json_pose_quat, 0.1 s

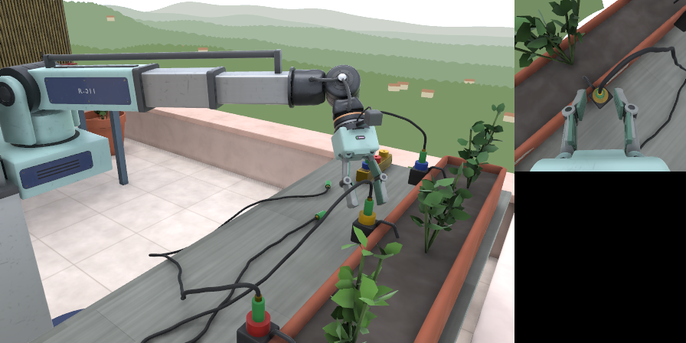R 254 -791 155, -41 -50 -76, -77 64 0, 46. Base. Camera -373 -1021 477, 73 56 -39, 61 -79 1
{"arm": {"position": [0.254, -0.791, 0.155], "rotation": [0.310, 0.400, -0.850, 0.146], "gripper": 0.046}, "base": [0.000, 0.000, 0.000]}

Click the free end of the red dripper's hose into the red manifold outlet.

{"arm": {"position": [0.256, -0.789, 0.156]}}
